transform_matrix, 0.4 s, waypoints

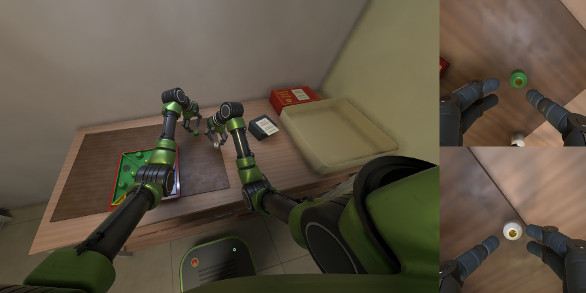R 615 -133 65, 1 0 -100, -57 -82 0, 33, tips 0 -25 145, 12 24 146, -12 24 146. L 727 -32 83, -1 0 -100, 53 -85 -1, 33, tips 0 25 145, 12 -25 146, -12 -25 147. Base. Camera 107 -20 714, 58 -15 -80, -25 -97 0
right matrix: 0.824 -0.566 0.006 0.615 -0.566 -0.824 -0.002 -0.133 0.006 -0.001 -1.000 0.065; gripper: 0.033; thumb: 0.000 -0.025 0.145; index: 0.012 0.024 0.146; middle: -0.012 0.024 0.146
left matrix: 0.846 0.533 -0.006 0.727 0.533 -0.846 0.005 -0.032 -0.002 -0.007 -1.000 0.083; gripper: 0.033; thumb: 0.000 0.025 0.145; index: 0.012 -0.025 0.146; middle: -0.012 -0.025 0.147
base: 0.000 0.000 0.000

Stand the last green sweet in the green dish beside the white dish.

right matrix: 0.824 -0.566 0.006 0.615 -0.566 -0.824 -0.003 -0.132 0.006 -0.001 -1.000 0.065; middle: -0.012 0.025 0.146
left matrix: 0.856 0.517 -0.002 0.733 0.517 -0.856 -0.005 -0.041 -0.004 0.003 -1.000 0.036; middle: -0.012 -0.024 0.147
